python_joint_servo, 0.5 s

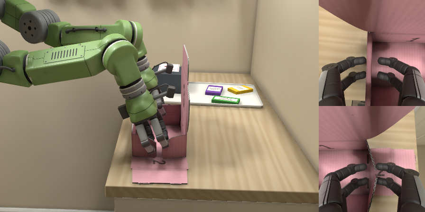R joints -2 -18 67 53 30 -92 114, 587 -174 34, 41 5 -91, 9 -100 -1, 17, tips 18 -17 131, 18 16 131, -18 16 131, -18 -16 130. L joints -23 -15 74 39 18 -94 146, 567 39 34, 37 3 -93, 9 -100 0, 23, tips 18 19 130, 18 -20 131, -18 -20 131, -18 20 131. Torso joints 717. Base. Camera 643 -1129 481, -6 94 -34, 100 7 3
right.servo_j([-0.030, -0.321, 1.161, 0.933, 0.516, -1.609, 1.993])
right.gripper.move(0.017)
right.move_thumb(0.018, -0.017, 0.131)
right.move_index(0.018, 0.016, 0.131)
right.move_middle(-0.018, 0.016, 0.131)
right.move_ring(-0.018, -0.016, 0.130)
left.servo_j([-0.401, -0.261, 1.288, 0.675, 0.312, -1.634, 2.556])
left.gripper.move(0.023)
left.move_thumb(0.018, 0.019, 0.130)
left.move_index(0.018, -0.020, 0.131)
left.move_middle(-0.018, -0.020, 0.131)
left.move_ring(-0.018, 0.020, 0.131)
torso.move(0.717)
base.move(0.000, 0.000, 0.000)

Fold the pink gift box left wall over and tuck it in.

right.servo_j([0.164, -0.073, 1.226, 0.661, 0.853, -1.911, 2.042])
right.gripper.move(0.048)
right.move_thumb(0.018, -0.032, 0.131)
right.move_index(0.018, 0.032, 0.131)
right.move_middle(-0.018, 0.032, 0.131)
right.move_ring(-0.018, -0.031, 0.130)
left.servo_j([-0.399, -0.261, 1.272, 0.676, 0.302, -1.609, 2.546])
left.gripper.move(0.007)
left.move_thumb(0.018, 0.012, 0.131)
left.move_index(0.018, -0.010, 0.131)
left.move_middle(-0.018, -0.010, 0.131)
left.move_ring(-0.018, 0.011, 0.131)
